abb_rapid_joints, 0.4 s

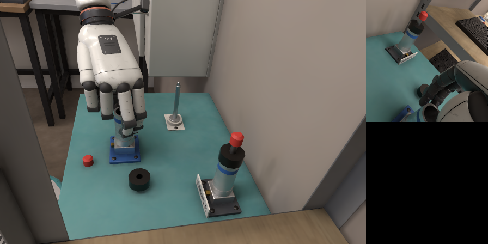R joints 2 1 110 -57 66 61, 579 -122 96, -2 1 -100, 46 -89 -1, 47, tips 21 32 177, 34 100 178, 9 101 178, -14 57 93, -31 55 84. Torso joints 385. Camera 663 -579 450, 8 79 -61, 99 -2 11
MoveAbsJ [2.0,1.0,109.8,-56.6,66.4,60.6], vmax, fine, tool0;
g_MoveTo 47.1;
Set_thumb [21.0,32.0,176.5];
Set_index [33.8,100.1,177.8];
Set_middle [9.4,100.8,177.9];
Set_ring [-14.0,56.7,93.4];
Set_little [-30.6,55.3,84.4];
Set_torso [385.2];

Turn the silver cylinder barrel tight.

MoveAbsJ [9.7,-5.8,117.2,-35.3,42.2,28.8], vmax, fine, tool0;
g_MoveTo 47.0;
Set_thumb [21.1,31.9,176.6];
Set_index [33.8,100.7,177.8];
Set_ring [-14.1,56.8,93.1];
Set_little [-30.4,55.5,84.1];
